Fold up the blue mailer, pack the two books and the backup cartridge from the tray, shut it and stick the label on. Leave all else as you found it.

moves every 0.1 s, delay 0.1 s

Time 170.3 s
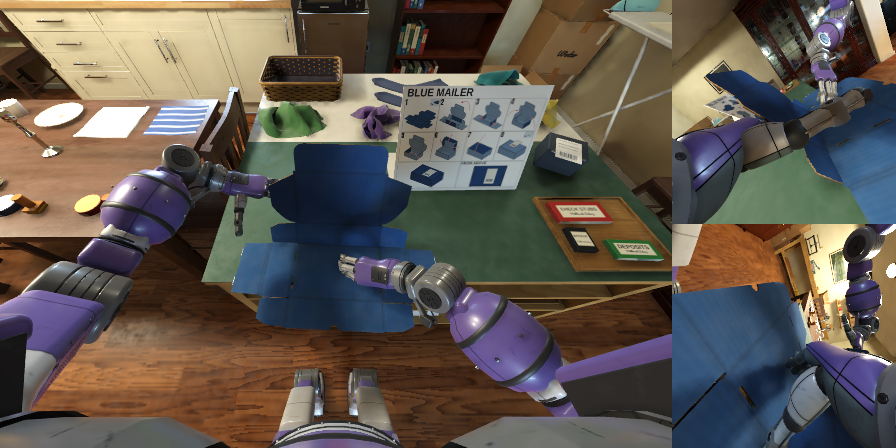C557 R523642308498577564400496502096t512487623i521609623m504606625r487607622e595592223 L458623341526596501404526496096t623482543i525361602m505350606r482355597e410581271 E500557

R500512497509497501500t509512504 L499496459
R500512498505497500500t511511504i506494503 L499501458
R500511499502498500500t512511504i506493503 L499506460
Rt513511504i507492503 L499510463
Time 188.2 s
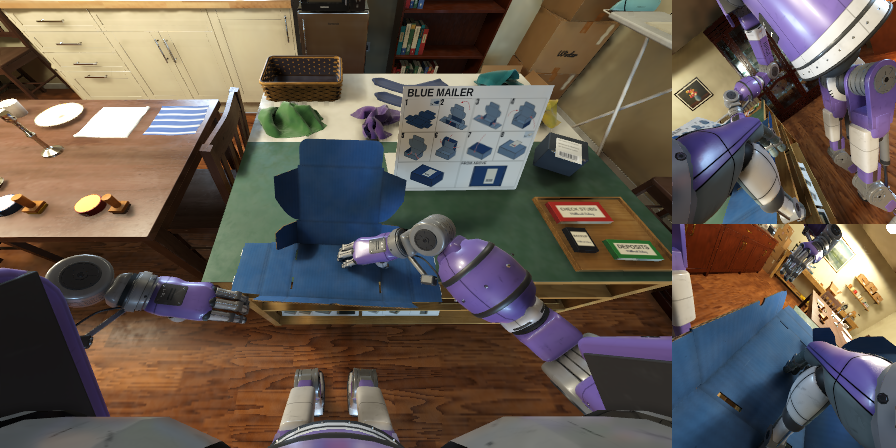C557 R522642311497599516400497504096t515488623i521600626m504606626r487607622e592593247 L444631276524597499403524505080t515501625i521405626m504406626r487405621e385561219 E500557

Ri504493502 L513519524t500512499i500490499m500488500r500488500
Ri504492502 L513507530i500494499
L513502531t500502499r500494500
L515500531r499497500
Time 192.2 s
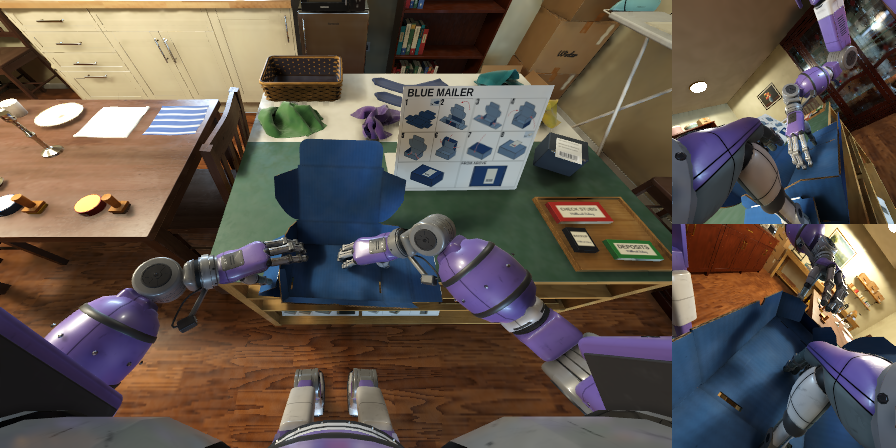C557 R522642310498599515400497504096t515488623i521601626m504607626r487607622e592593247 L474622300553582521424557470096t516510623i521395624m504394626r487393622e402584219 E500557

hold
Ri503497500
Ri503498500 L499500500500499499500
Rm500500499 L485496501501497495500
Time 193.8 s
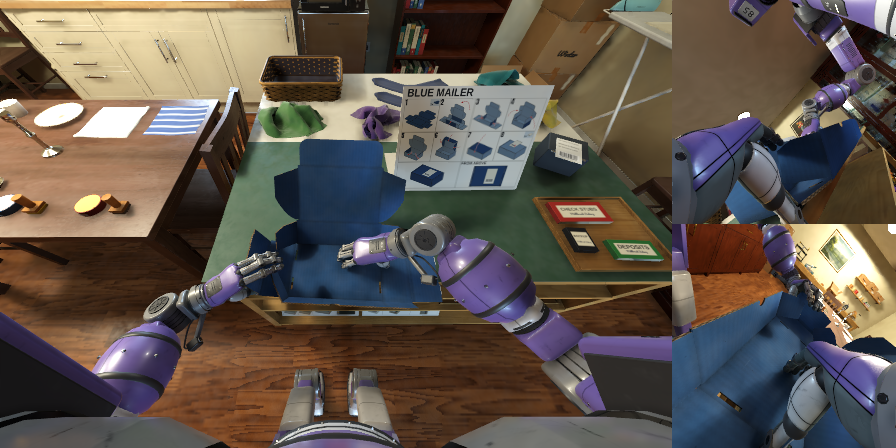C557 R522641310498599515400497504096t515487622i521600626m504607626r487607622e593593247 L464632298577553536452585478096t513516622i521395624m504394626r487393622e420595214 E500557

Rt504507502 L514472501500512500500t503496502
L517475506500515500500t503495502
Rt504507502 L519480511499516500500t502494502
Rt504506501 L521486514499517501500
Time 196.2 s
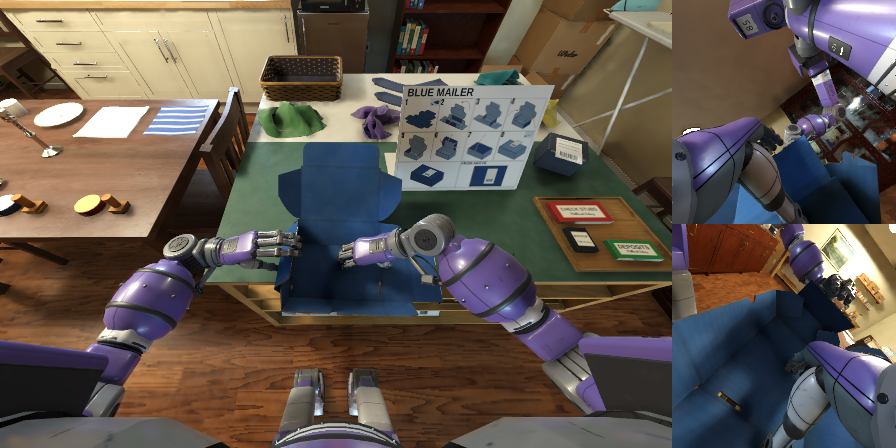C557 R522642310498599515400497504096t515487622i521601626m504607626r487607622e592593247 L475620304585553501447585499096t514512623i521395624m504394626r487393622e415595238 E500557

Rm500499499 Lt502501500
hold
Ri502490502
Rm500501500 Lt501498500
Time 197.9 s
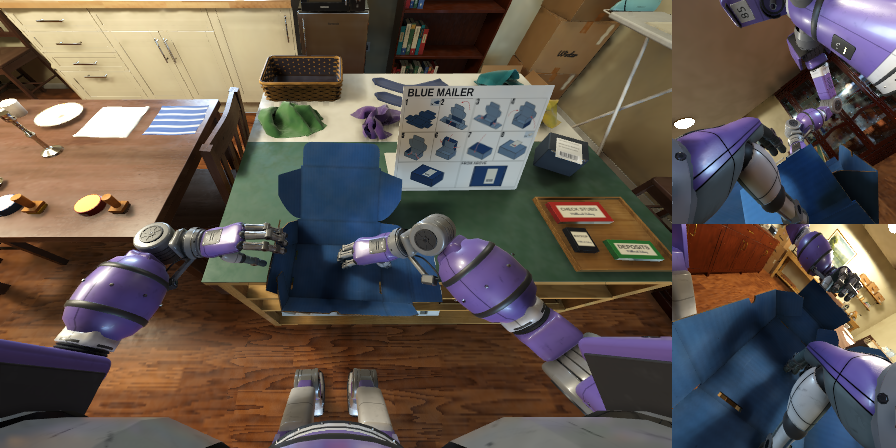C557 R522642310498599515400497504096t515487622i521601625m504607625r487607622e592593247 L467611306572569502431572498079t515505624i521413625m504409625r487408622e403587237 E500557

R503507500499500500500 L514478502499501518500t500499500i500499500m500501500r500505500
R505498504499501500500 L522485502499501518500t500488501i500504500m500501500
R518488503499501500500 L531494501500501518500t500497500i500501500m500503500
R535480498t500501501i500493501 L539500499500501518500t500494500m500503500
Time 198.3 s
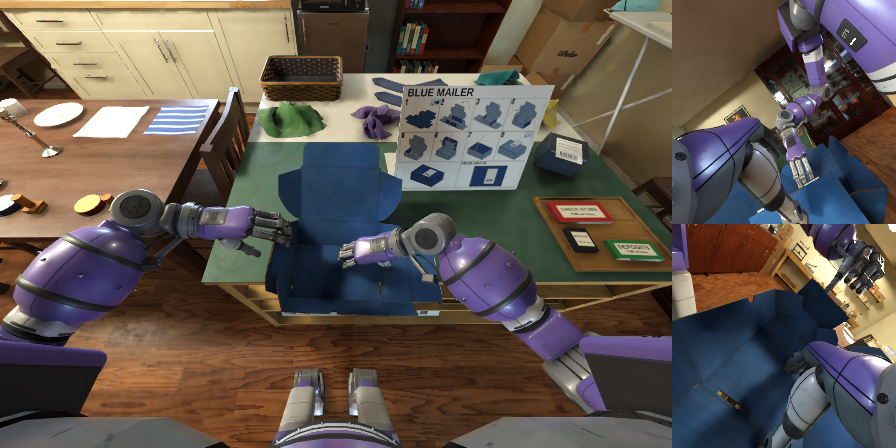C557 R524640311498599515400498505094t518491623i524595627m504607625r487607622e595591247 L473604306551586500414551498070t515500625i521416626m504413625r487415622e397580244 E500557

R547481494t497497501i498508499 L544504498500500517500t500493499
R551487496i498513497e531476484 L545506498500500517500t500493501i500504500m500502500
R552491499t498497500i498512497e527476485 L543512499500500517500t500487501i500508500m500504500
R553494500i499506498e525475487 L539521501501500517500t500487500i500508500m500504500
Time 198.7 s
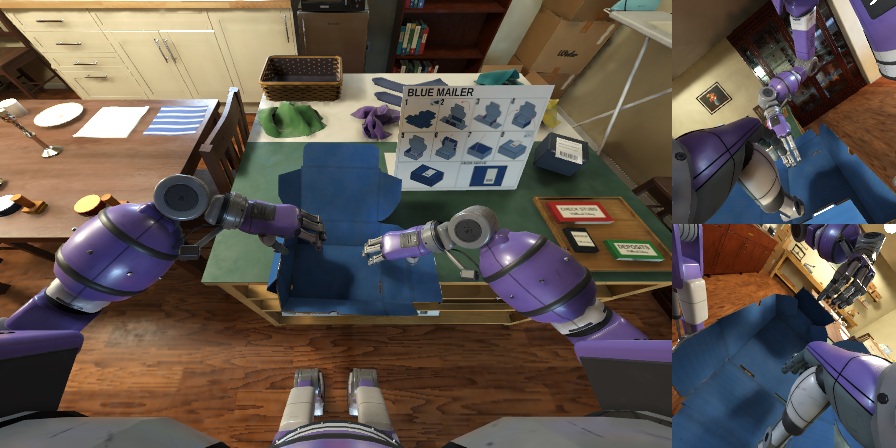C557 R543633310498599515400497505096t516489623i522602625m504607625r487607622e608581241 L490607305527596500404527499061t515494625i521418625m504416625r487415622e405584259 E500557

R553495503499501502500e521476489 L529531504503501513500t500505499i500496500m500498500
R553496507498503504500i500501500e516481492 L517541506504502509500t500505499m500497500
R549497513496506507500 L508546506504503506500t500504499i500494500m500498500r500501500
R546499519494509511500 L505548506505503506500t500499499i500497500m500499500r500500499
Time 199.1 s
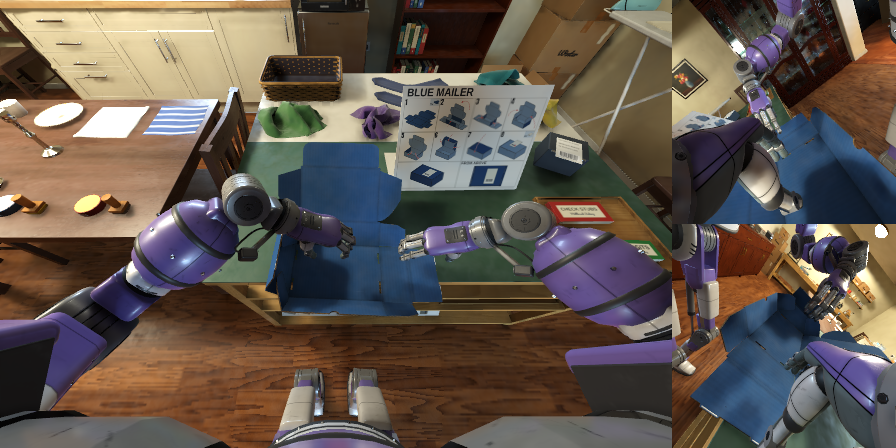C557 R566631311494599513401493508096t516488623i521606624m504607625r487607622e614573238 L500621307509599504400509502060t515492625i521417626m504416625r487415622e416589263 E500557

R542500523494511514500 L504544507505502505500i500499500
R541502524494511514500 L503542506504502504500
R529502517496508510500 L502533504
R511501507 L501522501r500500501
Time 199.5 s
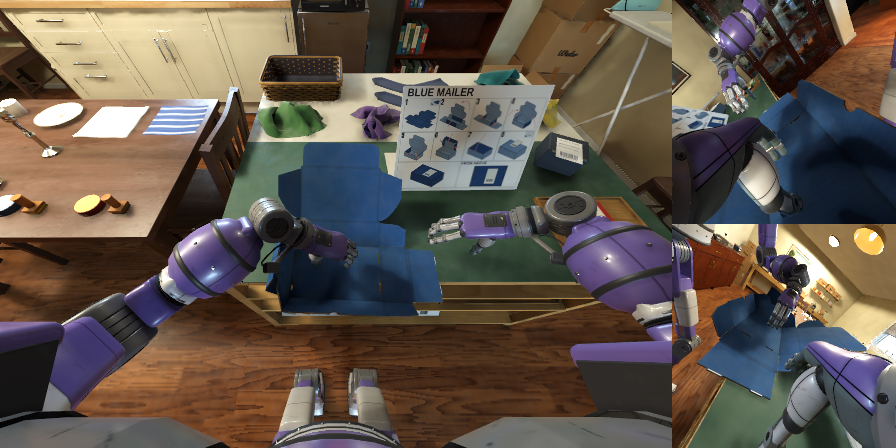C557 R583630320476597507406475523096t515488623i521606624m504607625r487607622e612575244 L501639310503600509400502506059t515490624i521416626m504416625r487415621e420592262 E500557

R502501500 L500512499501500500500
L498510498t499499501
L498510499
Li501500500
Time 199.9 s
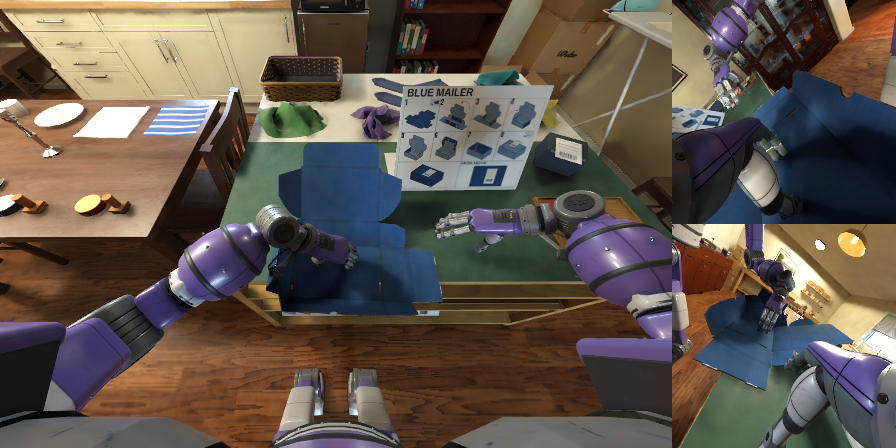C557 R584630321475596507407474525096t515488623i521606624m504607625r487607622e612575245 L502641311502599511400502506061t515492624i520416625m504416625r487415622e421593263 E500557

hold
Lt500498501
Li501500500
R500500502
Li501500500
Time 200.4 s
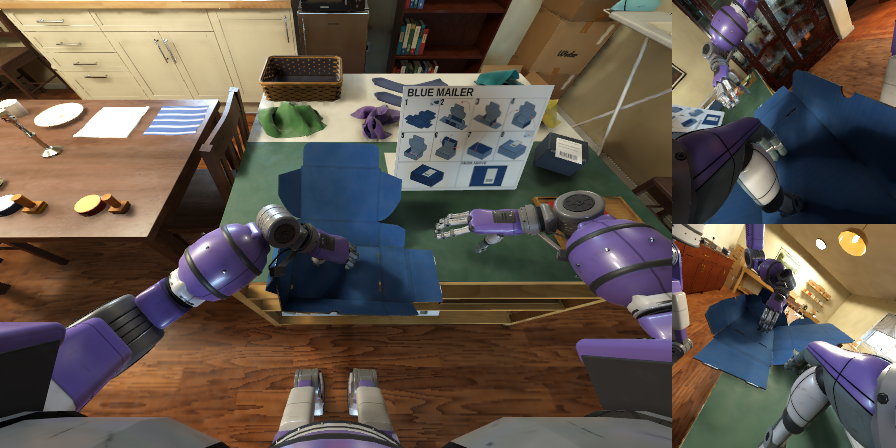C557 R584630321475597507407474525096t515488623i521606624m504607625r487607622e612575245 L502641311501599511400501505060t515491625i521416625m504416625r487415622e421593263 E500557

R500501502
hold
Lt499498500
Rt501501500i500501500
Rt522511502i501509496m500505500r500501500
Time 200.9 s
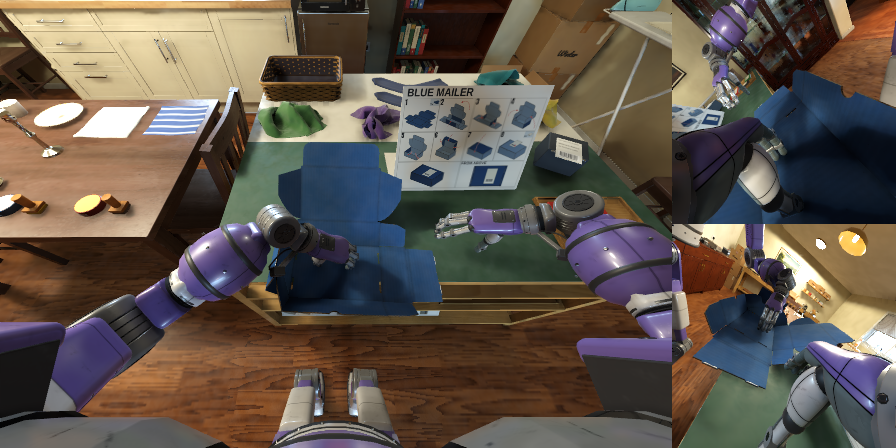C557 R584631321475597507407474525096t516488623i521606624m504607625r487607622e612575245 L502641311501599511400501505061t515491624i521416625m504416625r487415622e421593263 E500557

Rt550543495i502520490m500519496r499510497
R500500501t558573476i505535475m500532489r497521491
Rt533591457i505532474m500534484r496525486 Lt499497500
Rt495578456i503519483m500523486r496526481
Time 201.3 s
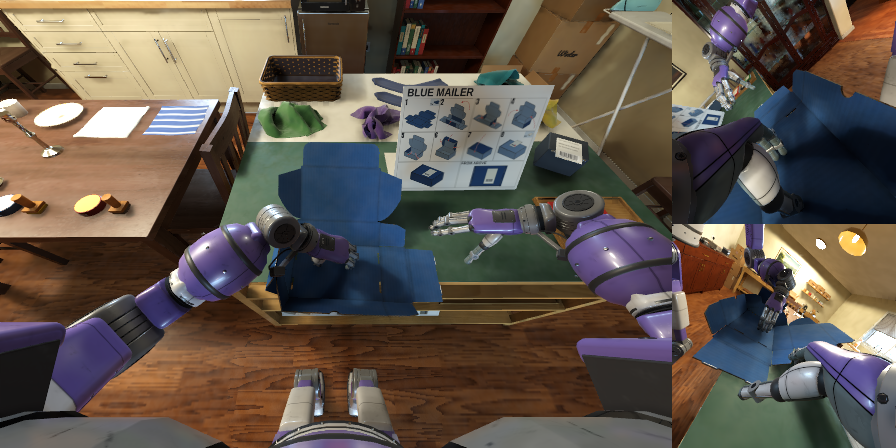C557 R584631321475597507407474525067t579555604i525635606m504638615r485626614e612575245 L502641311502599511400501505061t515491624i521416625m504416625r487415622e421593263 E500557

Rm500514489
Rt482521488i501504496m500508492r499510490
Rt490507496r500505495
R499505503t495503499
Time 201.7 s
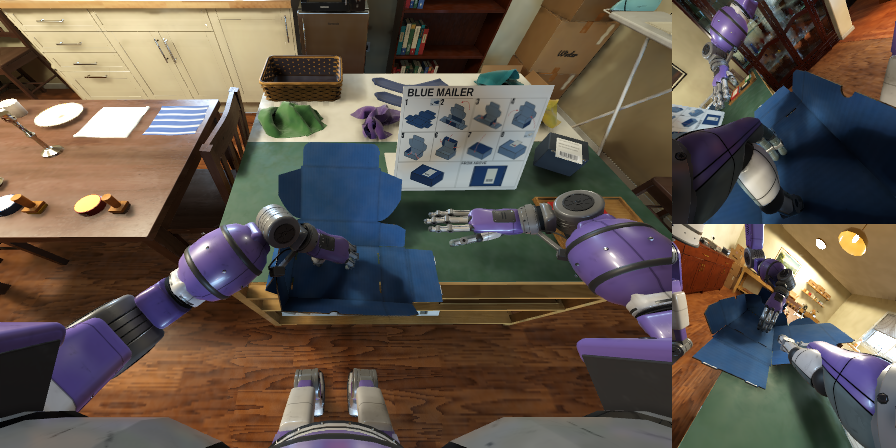C557 R584631321475597507407474525030t559602575i527643598m504652603r483644598e612575245 L502641311502599511400501505061t515491624i521415625m504416625r487415622e421593263 E500557

R496521510500501500500r500501499 Li501501501
R494536517500502500500t499501499i500501499 Lt498497501
R493543521500502500500
R489539519i500501499 Lt498496501
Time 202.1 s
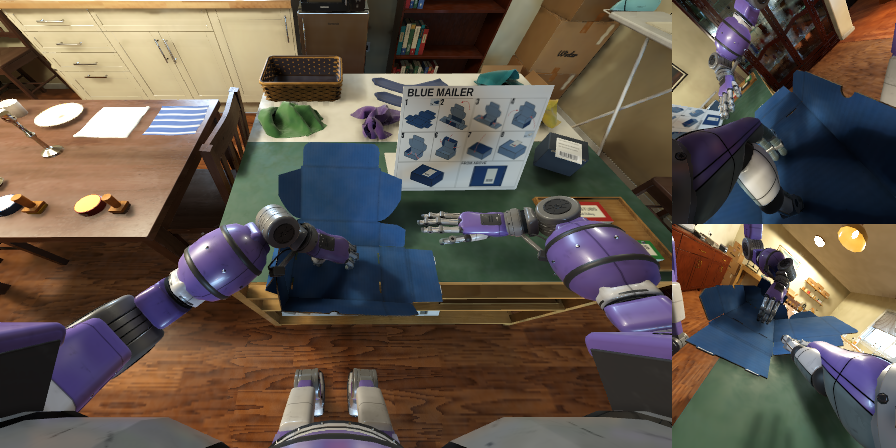C557 R582643327474596507407473527030t556604574i527644597m504653602r483645598e605581253 L502641311502599511400502505060t515491624i521416626m504416625r487415622e421593263 E500557

R479528514i500501498
R471514508500498499500 Lt499497500i501499500
R469501498500496499500 Lt500496500i500501500m500501500
R469493488500494500500i503501498 Lt500491500i500503500m500502500
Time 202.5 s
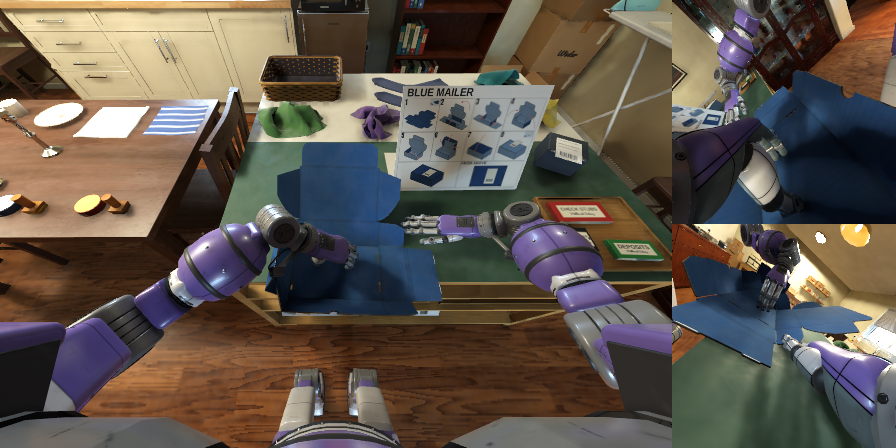C557 R573650331474596507407473525028t556604574i519640601m504653602r483645598e598585257 L501641311502599511400501505062t517495625i521420625m504416625r487415622e420593262 E500557

R471488478500492499500i506503496 Lt499486500m500503500
R472487474500491499500 Lt498486500m500502500
R469491478499492498500i514503496 Lt498487500m501500500
R466496487499494496500i513501497e503500493 Lt499489500i501492501m500499500
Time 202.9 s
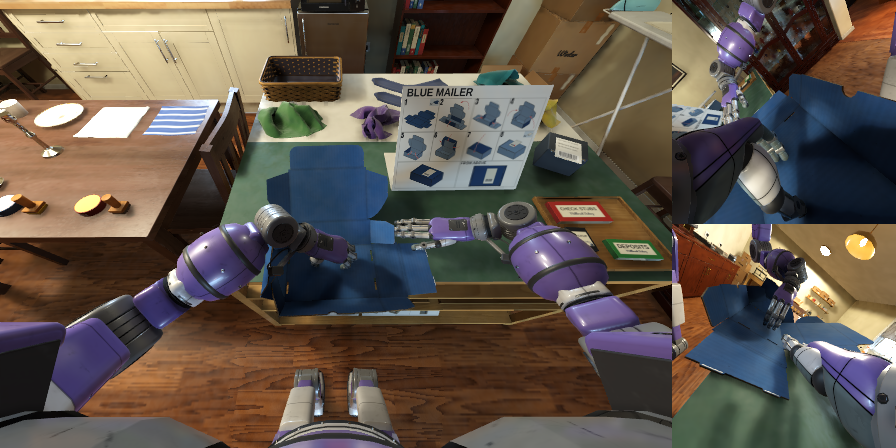C557 R562644322472596505406471517029t556604574i523642599m504653602r483645598e601586250 L501641311502599511400501505059t516496625i520426625m504418625r487415622e421592263 E500557

R468497496i509502495 Lt499491500
R479497497i501503496m501501499 Lt499492500i501492500m500499500
R508496494i497501499 Lt498493500m500499500
R532494488500499500500 Lt498493500
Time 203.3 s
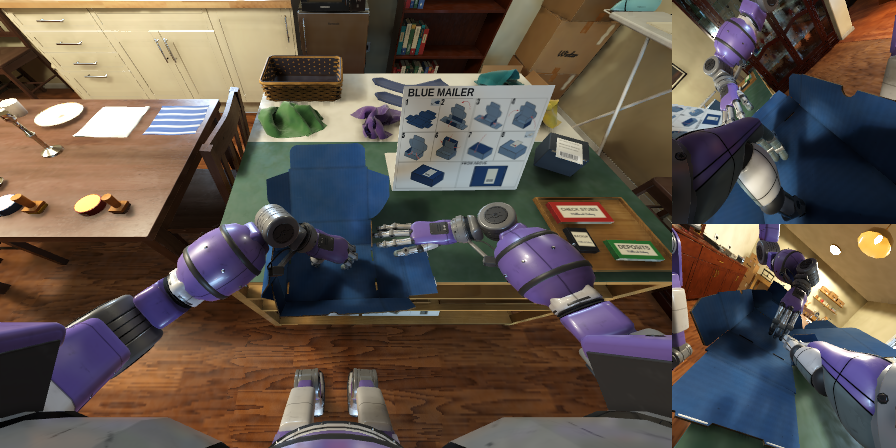C557 R555642319475597504405474515029t556604574i529642599m504653602r483645598e602585248 L501641310502599511400501505060t517496624i521423625m504417625r487415622e421592263 E500557

R538494478500501500500m501501499 Li500493501m500499500
R532496469500503500500 Lt498493500
R526497461499506500500 Lt498493500
R520497461500508502500m500499500
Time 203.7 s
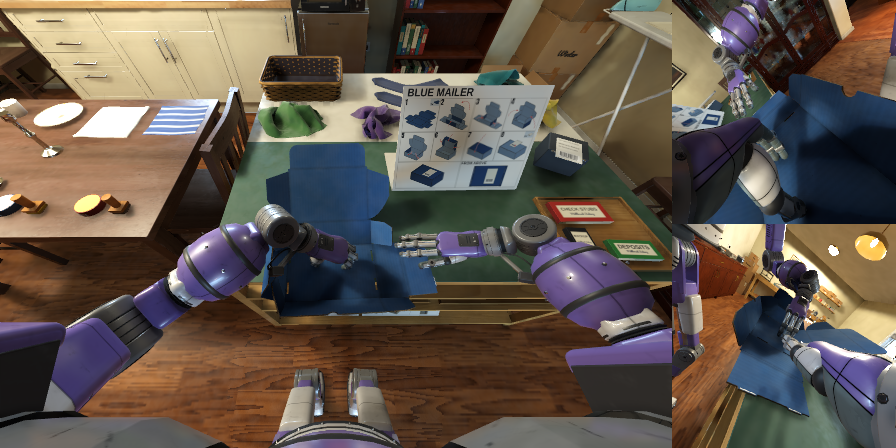C557 R569640307475597506405474519029t556604574i527641600m505654601r483645598e611578234 L501641310502599511400501506061t516496624i520424625m504416625r487415622e421593263 E500557

R515494465501509505500
R512491472502511508500
R508490482503511510500
R505490488504511512500
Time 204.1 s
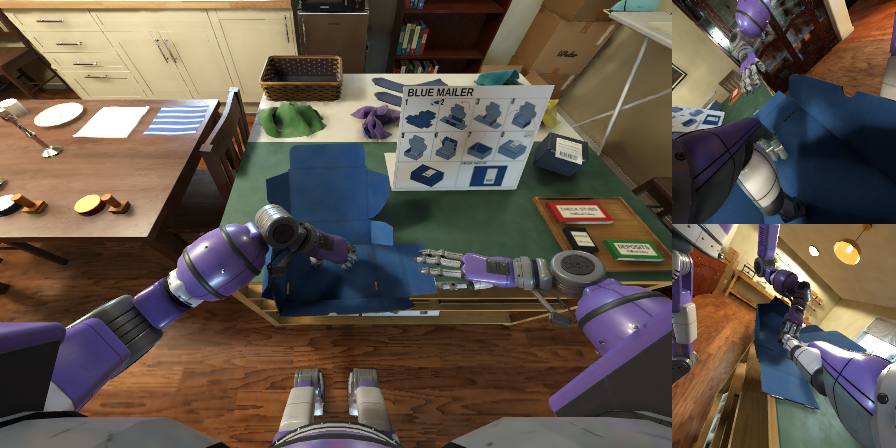C557 R574636295466593513412464532028t556604574i527641600m505653602r483645598e613573217 L501641311502599511400502506061t516496624i520424625m504416625r487415622e421592263 E500557

R504489490505511512500
R503490492504510511500
R502494496
R501499500500502502500
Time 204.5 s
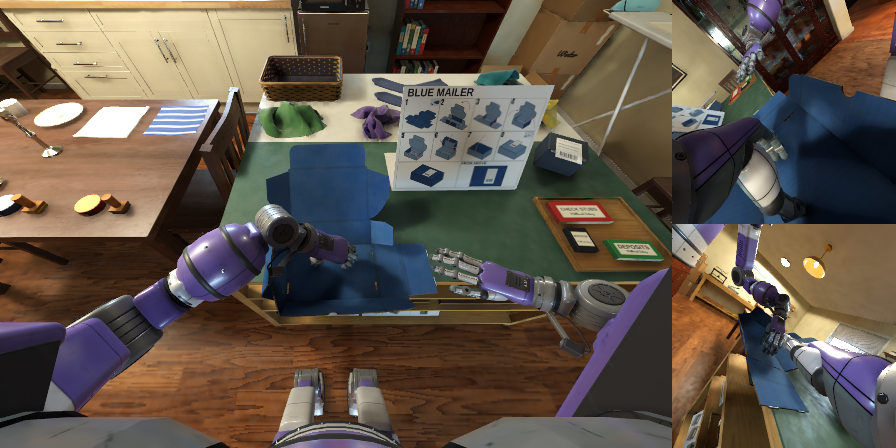C557 R575632291456587523423450540028t556604574i527641600m505653601r483645598e608575207 L501641311502599511400502506061t516496624i520424625m504416625r487415622e421593263 E500557

hold
hold
Rt501499500i500504495
Rt518487506i499502498m499499502
Rt530457521i497496503m499493505r501497502
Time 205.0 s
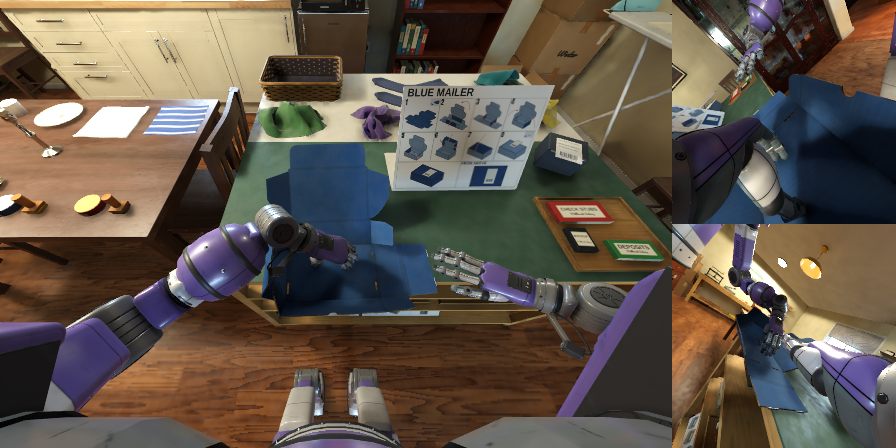C557 R574632291456587523423450541029t556604574i527643598m505653602r483645598e608575207 L501641310502599511400502506061t516496624i520424625m504416625r487415622e421592263 E500557

Rt518423535i495492506m499486506r503496503
Rt480400537i495489508m500481505r504490505
Rt437400516i497492505m500489501r504489505
Rt438432499r502492503
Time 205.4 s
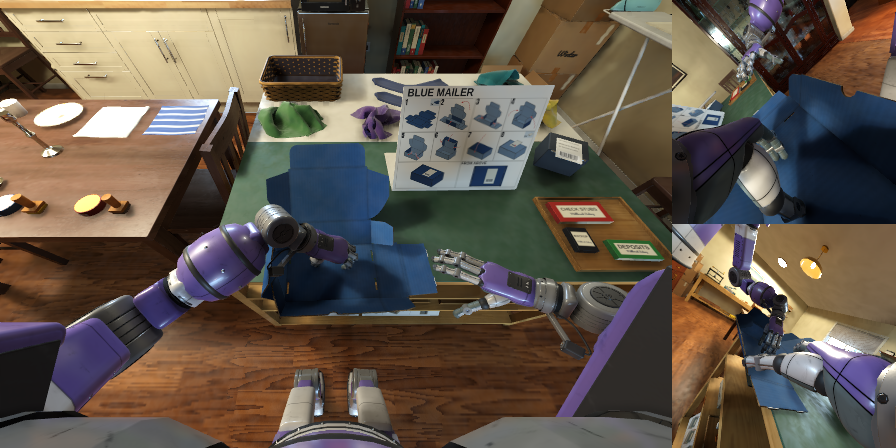C557 R574632291456587523423450541096t569516615i522633605m504636609r486637602e608575207 L501641310502599511400502506061t516496624i520424625m504416625r487415622e421593263 E500557

Rt461466491m500496500
Rt485486491i500499500m500496500r500499500
Rt499494495m500497500
Rt496497496
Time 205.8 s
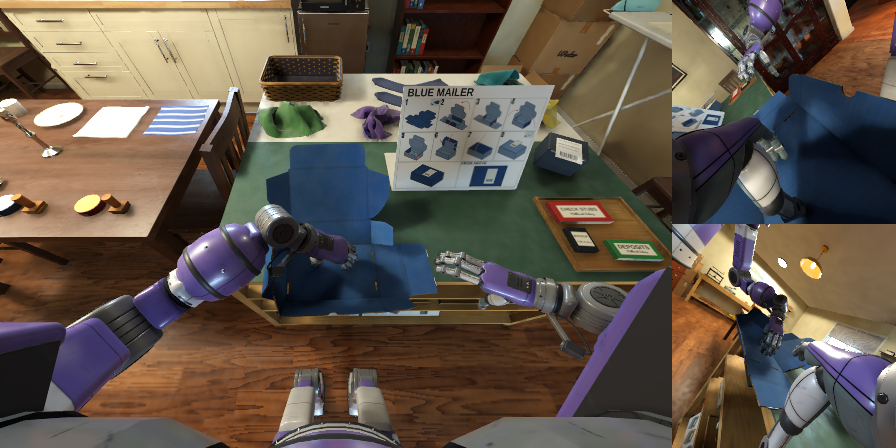C557 R574632292456587523423450541096t517465609i521630607m504630609r487631604e608575207 L501641310502599511400502506061t516496624i520424625m504416625r487415622e421593263 E500557

R499499498500498499500t498504503i500495504m500496504r500496504e504495500
R495495489499492496500t498510508i500490509m500490509r500491508e510487500
R491492481498486493500t500512509i500488510m500488510r500488510
R488490477498483491500t500510507i500488509m500487509r500487509
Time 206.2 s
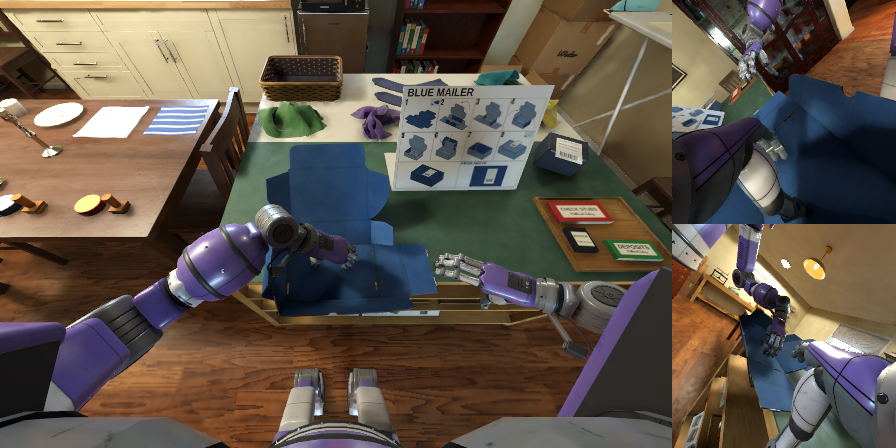C557 R573631288458589519418454535096t515470612i521623613m504624614r487625610e611570207 L501641311502599511400502506061t516496624i520424625m504416625r487415622e421592263 E500557

R488490478498483492500t500507504i500486509m500486508r500487508
R489489477498483492500i500488507m500488507r500488507
R489490477498483491500t500504502i500492504m500495503r500496503
R487493477498483491500t500504502i500496502m500496502r500496502
